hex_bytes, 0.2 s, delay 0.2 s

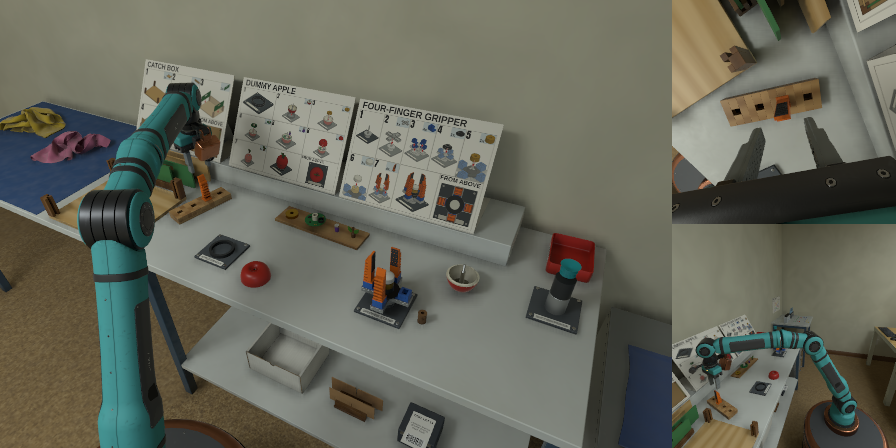R -456 738 1278, 0 100 0, 71 1 70, 48. Base. Camera 891, -2 61 79, 100 3 0

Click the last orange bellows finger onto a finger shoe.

7FE7F290D800800800B2A800800800
